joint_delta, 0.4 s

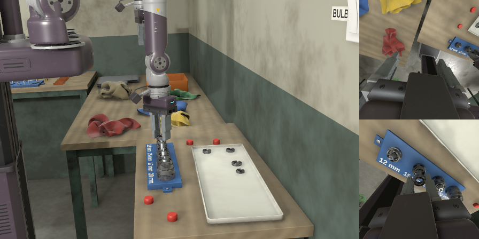R joints -19 36 55 90 19 -1 -36, 329 -97 86, 0 0 -100, 58 -81 0, 30. L joints 11 6 26 116 0 33 -11, 361 251 332, 0 0 -100, 0 -100 0, 94. Torso joints 915. Base. Camera 82 -1241 473, 25 93 -28, 96 -27 -4

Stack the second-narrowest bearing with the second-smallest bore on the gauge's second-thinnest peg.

R501492514486500508499489 L501500500500501500499500 B500500500
